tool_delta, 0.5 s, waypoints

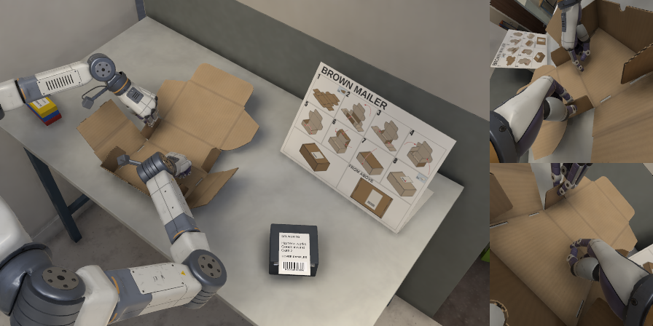R -205 1211 890, -2 100 4, 30 -3 95, 0, tips 32 78 94, 30 108 121, 6 40 64, -10 38 59, -22 38 54. L -287 1145 1054, 11 97 20, -86 -1 52, 0, tips 14 -44 124, 16 -56 125, 6 -44 66, -10 -41 58, -21 -40 53. Base. Camera 1219, 0 79 62, 100 0 0

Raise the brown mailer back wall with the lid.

R495490528513497500500t501500500i496470504m500500501r500500500l500500501 L549488512498506486500t505473486i506529485m500499497r500500499l500498498
